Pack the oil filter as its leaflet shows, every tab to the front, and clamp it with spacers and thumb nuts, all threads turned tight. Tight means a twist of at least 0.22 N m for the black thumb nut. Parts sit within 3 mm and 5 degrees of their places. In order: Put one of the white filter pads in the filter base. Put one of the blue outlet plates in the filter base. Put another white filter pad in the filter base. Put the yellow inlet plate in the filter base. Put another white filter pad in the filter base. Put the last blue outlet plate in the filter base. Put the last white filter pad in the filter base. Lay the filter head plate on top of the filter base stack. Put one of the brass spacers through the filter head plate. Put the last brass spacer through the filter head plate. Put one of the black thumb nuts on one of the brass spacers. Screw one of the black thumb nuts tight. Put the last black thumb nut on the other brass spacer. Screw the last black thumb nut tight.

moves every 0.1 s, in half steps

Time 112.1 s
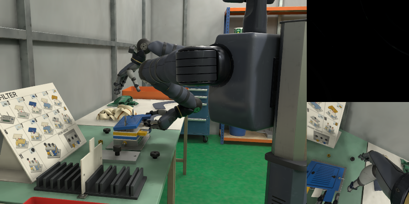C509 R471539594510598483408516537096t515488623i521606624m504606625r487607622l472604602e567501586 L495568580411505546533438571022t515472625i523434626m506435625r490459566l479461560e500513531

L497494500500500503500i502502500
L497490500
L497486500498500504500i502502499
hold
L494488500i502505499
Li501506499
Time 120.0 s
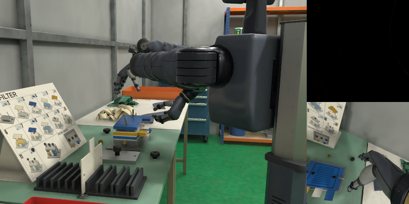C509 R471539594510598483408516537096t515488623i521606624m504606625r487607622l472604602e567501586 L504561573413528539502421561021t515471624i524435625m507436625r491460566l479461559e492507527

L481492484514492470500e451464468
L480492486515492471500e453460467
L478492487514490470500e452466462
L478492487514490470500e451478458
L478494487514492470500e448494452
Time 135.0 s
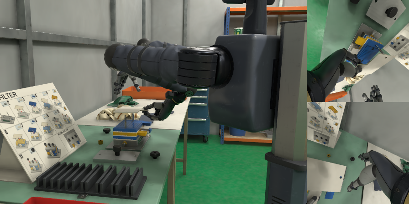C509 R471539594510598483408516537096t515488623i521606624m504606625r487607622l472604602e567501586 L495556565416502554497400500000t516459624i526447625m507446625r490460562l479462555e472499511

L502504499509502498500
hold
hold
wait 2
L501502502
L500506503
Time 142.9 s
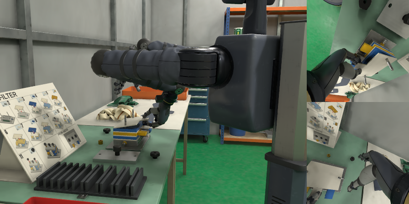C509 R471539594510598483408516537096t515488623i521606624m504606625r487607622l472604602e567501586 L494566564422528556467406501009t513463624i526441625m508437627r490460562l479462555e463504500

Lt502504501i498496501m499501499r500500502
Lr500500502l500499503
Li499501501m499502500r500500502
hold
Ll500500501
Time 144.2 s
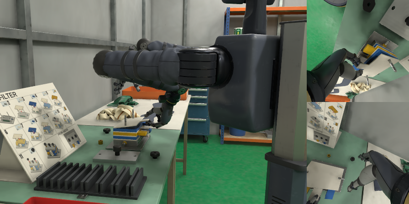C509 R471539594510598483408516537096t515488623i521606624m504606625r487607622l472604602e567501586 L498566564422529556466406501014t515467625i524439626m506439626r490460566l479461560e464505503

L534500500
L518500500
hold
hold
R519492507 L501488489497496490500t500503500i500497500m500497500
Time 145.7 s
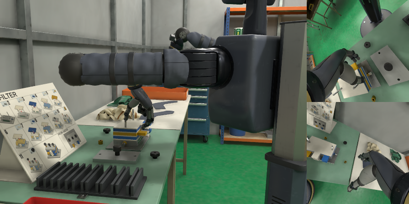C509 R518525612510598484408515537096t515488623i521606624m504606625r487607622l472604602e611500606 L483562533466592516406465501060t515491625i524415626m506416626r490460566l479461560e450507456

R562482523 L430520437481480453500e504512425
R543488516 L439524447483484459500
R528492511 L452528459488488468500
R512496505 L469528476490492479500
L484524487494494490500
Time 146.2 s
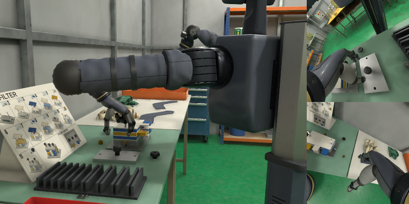C509 R528521616510598484408515537096t515488623i521606624m504606625r487607622l472604602e620500606 L470569519498600501400499490060t515491625i524415626m506416626r490460566l479461560e451511443

L495514494
hold
hold
hold
hold
hold
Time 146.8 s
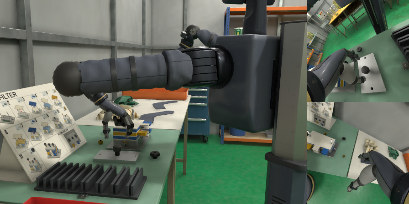C509 R528521616510598483408516537096t515488623i521606624m504606625r487607622l472604602e619500606 L469571518500600500401500489060t515491625i524415626m506416626r490460566l479461560e451512443

L500518500t500491500i500507500m500509500
L500536500t500487500i500511500m500512500
L499542498499500498500i500511500m500513500
L497540500t500489500i500513500m500513500
L500534500t500489500i500514500m500513500
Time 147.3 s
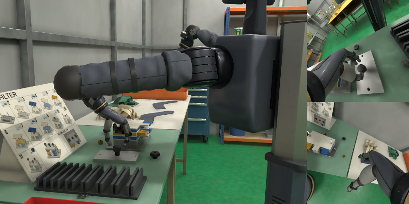C509 R528521616510598483408516537096t515488623i521606624m504606625r487607622l472604602e619500606 L469579518501600500401501489033t515478625i524428626m506431626r490460566l479461560e451515444

L500528500t500489500i499512500m500506500
L500516500t500500499i499505499m500500499
Lt502484495i498509497m500509496r500499499l500500499
Lt504469488i497516494m499516493r500500497l500500497
Lt506458480i497522491m499521490l501500497
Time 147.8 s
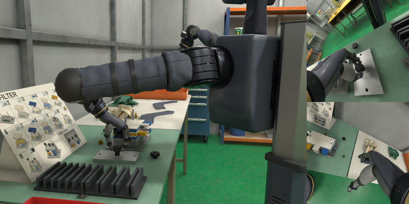C509 R528521616510598483408516537096t515488623i521606624m504606625r487607622l472604602e619500606 L469583519500600500401500489023t514474624i524435626m506435625r490460565l479461558e451516445

L499502498t506459481r500500497
Li496522491m500520490r500500497l501499497
hold
Li495523491m500520491r500500497
Lr500500497l500500498
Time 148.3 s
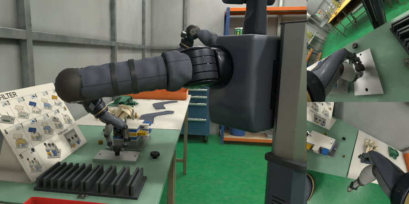C509 R528521616510598483408516537096t515488623i521606624m504606625r487607622l472604602e619500606 L469583519500600500401500489022t514472624i524435626m506436625r491460560l479460554e451516445

R500500500
hold
Lr499499498l500499498
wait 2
L500480497r500498499l500499499
L500454497e499478490
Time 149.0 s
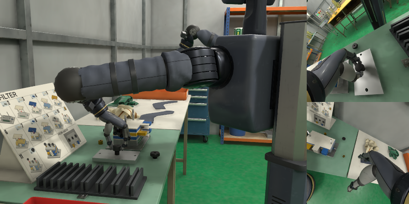C509 R528522616510598483408516537096t515488623i521606624m504606625r487607622l472604602e619500606 L469581518501600499401500489022t515473624i524435626m506436626r490458556l478459551e451516444

L503420503501494502500e498466489
L505398506501484502500
L509398511500476500500
L510406515500468500500
L510422518500464500500
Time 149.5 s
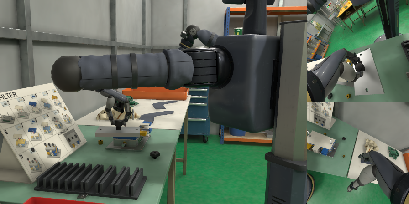C509 R528521616510598483408516537096t515488623i521606624m504606625r487607622l472604602e619500606 L470556521500600500405500468022t515473624i525435626m506436626r490458556l478458551e452508439

L508436522500464500500
L508446525502464499500
L509452526502464499500
L509458529500464500500e501482502
L509464532500466500500e500480506
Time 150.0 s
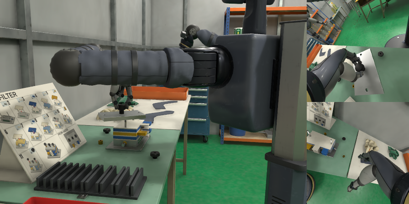C509 R528521616510598483408516537096t515488623i521606624m504606625r487607622l472604602e619500606 L472544528500600500421500438022t515473624i525435626m506436626r490458556l478458551e452504438

L509468535500464500500
L508472538500464500500
L508476540500464500500
L507480542500464500500
L507484544501464502500
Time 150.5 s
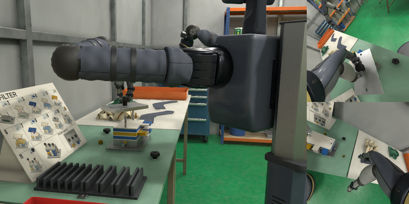C509 R528522616510598483408516537096t515488623i521606624m504606625r487607622l472604602e620500606 L474538539500600499447500415022t515473624i525435626m506436626r490458556l478458551e451501442

L505486546501464502500
L506490547502464499500
L506494547502464499500
L505500549501464502500
L505504551501464502500e500482543
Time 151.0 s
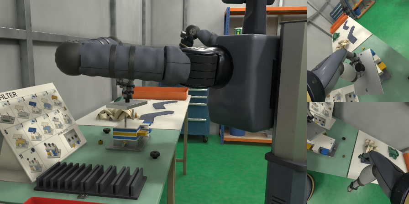C509 R528522616510598483408516537096t515488623i521606624m504606625r487607622l472604602e619500606 L475538553500600500479500402022t515473624i525435626m506436626r490458556l478458551e450499451

L505508551501464502500
L503512550500466500500
L504516544500470500500
L502520536500474500500
L501520523501482502500
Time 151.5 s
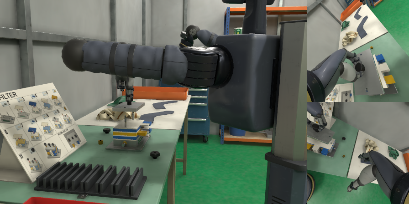C509 R528522617510598483408516537096t515488623i521606624m504606625r487607622l472604602e620500606 L476544565501600500507500400022t515473624i525435626m506436626r490458556l478458551e451497464

L502516511501490502500
L501506504
hold
L502496499
hold
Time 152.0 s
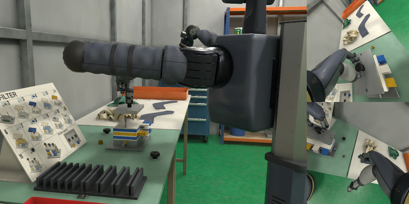C509 R528522616510598483408516537096t515488623i521606624m504606625r487607622l472604602e620500606 L476546566500600500510500400022t515473624i525435626m506436626r490458556l478458551e451498466

hold
L502494499
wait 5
L502494499
hold
hold
hold
L502498499
L500502500499502498500
L499506498
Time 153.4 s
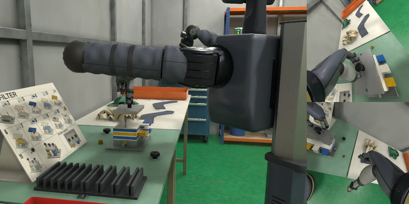C509 R528522616510598483408516537096t515488623i521606624m504606625r487607622l472604602e620500606 L476546566501600500509500400022t515473624i525435626m506436626r490458556l478458551e451498466

L499506498500502497500
L502506499
L502506499
L502508499
L502506499
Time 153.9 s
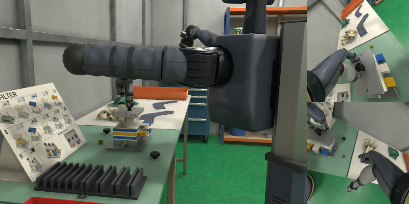C509 R528522616510598483408516537096t515488623i521606624m504606625r487607622l472604602e620500606 L476550566502600500508500400022t515473624i525435626m506436626r490458556l478458551e451500466

hold
L502496499
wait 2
L502514499
L502532499501502502500
L502536499e501508504
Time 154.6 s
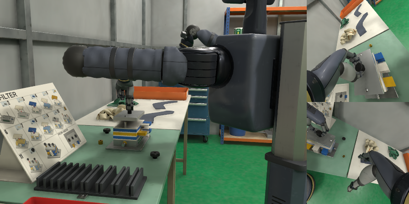C509 R528522616510598483408516537096t515488623i521606624m504606625r487607622l472604602e620500606 L476554566501600500508500400022t515473624i525435626m506436626r490458556l478458551e450502466

L500528500
L500524500t507458480m499518492
L501524502
hold
hold
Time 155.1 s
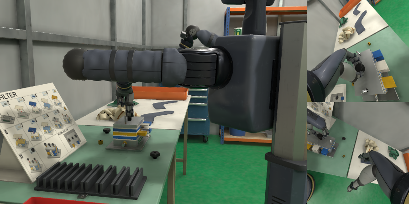C509 R528522617510598483408516537096t515488623i521606624m504606625r487607622l472604602e619500606 L476560567501600500507500400022t515474624i524436626m505437625r490458556l478458551e450504466

hold
hold
L500500500t504467488i497517494m500514494
Lt501488497i499506498m500505498
Lt500501500i500499500m500499500
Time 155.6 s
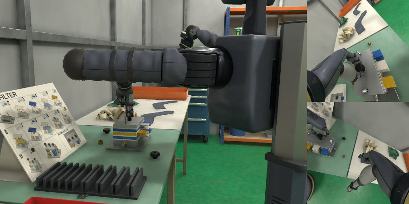C509 R528522616510598483408516537096t515488623i521606624m504606625r487607622l472604602e619500606 L476560566501600500507500400023t515474624i524435626m505437626r490458556l478458551e451504466

Lt500502500i500498500m500498500
Lt500503500i500497500m500497500
Lt500503500i500496500m500496500
Lt500504500i499494500m500493500r500500503l500501504
Lt501502500i499496500m501495500r500501504l500501503
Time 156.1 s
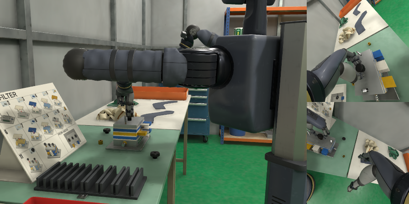C509 R528522616510598483408516537096t515488623i521606624m504606625r487607622l472604602e619500606 L476560566501600501507500400033t514478625i524430626m505431626r490458557l478459551e451504466

Lt501500500r500502507l501502506
Lr500500504l500500503
Lt500499500i500501500r500500504l500500503
Lr500500502l500500502
Lr500500502
Lr500500502
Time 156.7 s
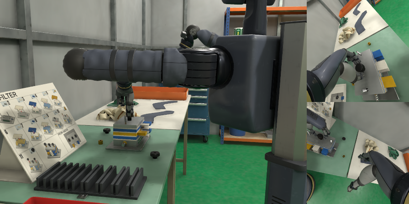C509 R528522616510598483408516537096t515488623i521606624m504606625r487607622l472604602e619500606 L476560566501600500507500400035t515478625i524429626m506428626r490459565l478460558e451504466

Lr500501501l500500501
Lr500501501
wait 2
L484484500500494500500t500506500i500494500m500494500l501501501
L462474501498484501500
L429494497498470501500
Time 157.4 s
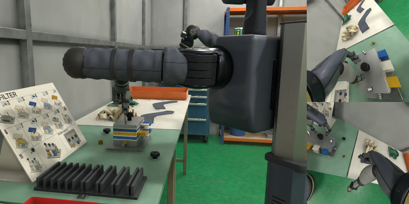C509 R528521616510598483408516537096t515488623i521606624m504606625r487607622l472604602e619500606 L470557566501600500516500401045t515483625i524424626m506423626r490460566l479461560e450502465

L404526493500456500500
L398554485500450500500
Re498500501 L408568482500452503500e499522493
L432568485500460503500e500522497
Re503492500 L457562490501470502500e501524507
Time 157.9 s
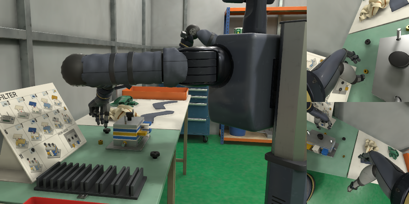C509 R528522616510598483408516536096t515488623i521606624m504606625r487607622l472604602e619500606 L446573562500600500555500416047t515484625i524423626m506422626r490460566l479461560e450507463

L479550494500484500500
L492532497498494501500
L499516498
hold
L500500500
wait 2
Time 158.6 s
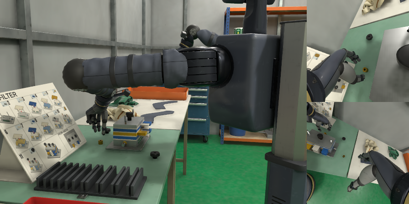C509 R528522616510598483408516537096t515488623i521606624m504606625r487607622l472604602e620499606 L444579562500600499559499419047t515484625i524423626m506422626r490460566l479461560e451511464

hold
hold
L503518500503498500500
L503536500
L503544500
L500540500
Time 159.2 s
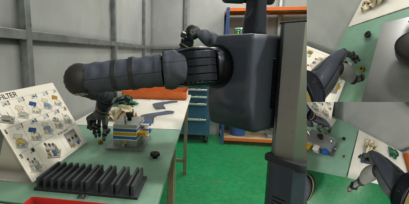C509 R528522616510598483408516537096t515488623i521606624m504606625r487607622l472604602e620499606 L445586562500600500559500420047t515484625i524423626m506422626r490460566l479461560e451514464

L500534500
L500528500
L502516499
hold
L502504499
hold
R500500500 Lt500494500i500505500m500505500
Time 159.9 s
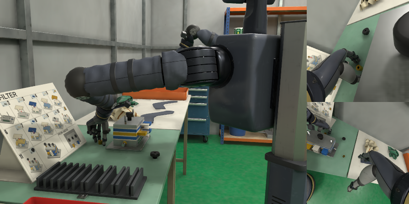C509 R528521616510598483408516537096t515488623i521606624m504606625r487607622l472604602e620499606 L445591562500600501559501420047t515484624i524423626m506422626r490460566l479461560e451517465

Lt500493500i500506500m500506500
Li500506500
Lt500494500i500507500m500506500
Lt500495500i500507500m500506500
Lt500495500i500507500m500506500
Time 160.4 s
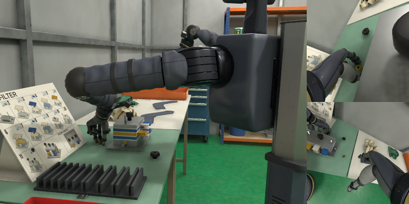C509 R528521616510598483408516537096t515488623i521606624m504606625r487607622l472604602e620499606 L445590562500600500559501420032t515478625i524432626m506431626r490460566l479461560e451517465

Lt500494500i500508500m500506500
Lt500493499i500507499m500506499
Lt500493499i500508499m500506499
Lt500493500i500507500m500506500
Lt500495500i500505500
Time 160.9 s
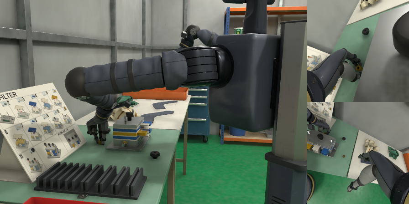C509 R528521616510598483408516537096t515488623i521606624m504606625r487607622l472604602e620499606 L445591562500600500559500420016t515473625i524443626m506440625r490460566l479461560e451517465

Lt500495500i500506500m500505500
Lt501495499i499503499m500502499
Lt501487496i499506497m500505497r500500498l500500498
Lt502479493i498508496m500507496r500500497
Lt502477492i498509496m499508496l501500497
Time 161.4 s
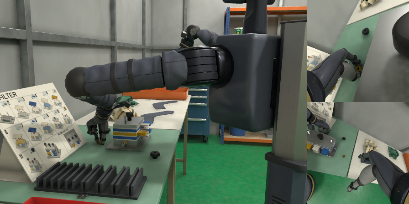C509 R528521616510598483408516537096t515488623i521606624m504606625r487607622l472604602e620499606 L445591562500600500559500420011t515470624i524446625m506442625r490460564l479461558e451517465

Lm499509496r500500497l501499497
Li497510496r500500497
Lt502481494m500510496r500500497l500500498
Lm500510495r500500497l500500498
hold
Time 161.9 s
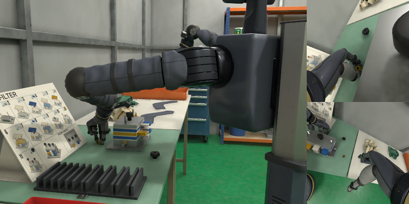C509 R528521616510598483408516537096t515488623i521606624m504606625r487607622l472604602e620499606 L445591562500600500559501420009t515469624i524446625m506442625r491460559l479460554e451517465

L500500500r500499497l500499498
L500480500
L502454499t501483495i498508497m500509496l500499498e496474495
L506428498501500502500t501486496i499506498m500507497r499499499e494460487
L513412494l500499499
